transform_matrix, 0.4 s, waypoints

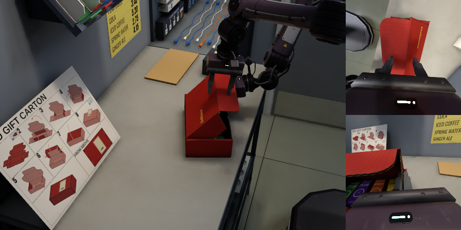R 656 108 109, 94 31 -16, 32 -95 0, 2. L 598 239 194, 11 3 -99, 94 31 12, 53. Base. Camera 393 1298 891, 26 -76 -60, -95 -32 -1
right matrix: 0.155 0.317 0.936 0.656 0.053 -0.948 0.313 0.108 0.987 0.001 -0.163 0.109; gripper: 0.002
left matrix: -0.311 0.944 0.111 0.598 0.950 0.310 0.031 0.239 -0.005 0.115 -0.993 0.194; gripper: 0.053
base: 0.000 0.000 0.000

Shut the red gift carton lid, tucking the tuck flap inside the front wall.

right matrix: 0.169 0.307 0.937 0.658 0.055 -0.952 0.302 0.106 0.984 0.000 -0.177 0.112; gripper: 0.000
left matrix: -0.310 0.927 0.210 0.605 0.951 0.303 0.066 0.242 -0.002 0.220 -0.976 0.170
